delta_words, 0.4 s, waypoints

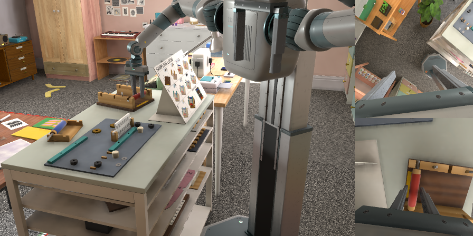R -230 632 1892, 1 100 0, -86 1 51, 42. L 182 203 839, 0 100 0, -45 0 89, 128. Base. Camera 698, -1 38 92, 100 2 0

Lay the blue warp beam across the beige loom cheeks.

R left 12 up 48 near 13 tipnear 1 cw 17 tipleft 1 L right 1 B500500500
